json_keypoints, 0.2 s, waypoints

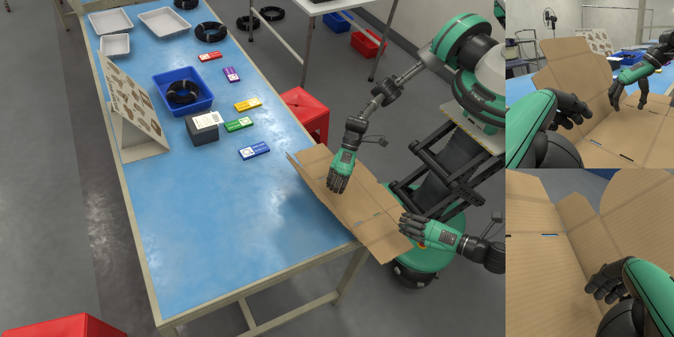R 573 -22 797, 3 2 -100, 72 69 3, 57, tips 15 11 125, 21 83 126, 4 82 126, -12 84 121, -27 86 109. L 496 247 888, -12 -70 -70, -79 49 -36, 77, tips 15 -1 124, 21 -93 126, 4 -94 125, -12 -94 122, -28 -95 107. Base. Camera 1191 566 1794, -26 -59 -76, -92 39 1
{"right": {"points": [570.1, -24.2, 917.0, 545.8, -48.7, 795.9, 600.9, 4.4, 798.3], "thumb": [14.6, 10.9, 124.5], "index": [20.8, 82.7, 125.8], "middle": [3.9, 82.4, 125.8], "ring": [-12.3, 83.7, 121.4], "little": [-27.1, 85.5, 108.8]}, "left": {"points": [509.9, 331.5, 972.4, 457.2, 271.1, 870.7, 534.1, 223.0, 906.0], "thumb": [15.2, -0.9, 124.4], "index": [20.9, -93.1, 125.6], "middle": [4.1, -93.5, 125.1], "ring": [-12.4, -93.8, 121.7], "little": [-27.9, -95.2, 107.0]}, "base": [0.0, 0.0, 0.000]}

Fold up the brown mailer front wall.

{"right": {"points": [570.8, -28.7, 917.7, 548.3, -56.4, 796.8, 596.1, 3.5, 798.5], "thumb": [14.7, 11.0, 124.5], "index": [20.7, 82.9, 125.8], "middle": [3.9, 82.5, 125.8], "ring": [-12.7, 83.9, 121.9], "little": [-27.0, 85.6, 108.8]}, "left": {"points": [496.8, 327.8, 975.1, 455.4, 276.1, 863.8, 523.9, 221.4, 906.5], "thumb": [15.3, -0.6, 124.4], "index": [20.9, -92.9, 125.6], "middle": [4.1, -92.9, 125.1], "ring": [-12.5, -93.6, 121.7], "little": [-28.0, -95.2, 107.1]}, "base": [-0.2, 0.0, 0.000]}
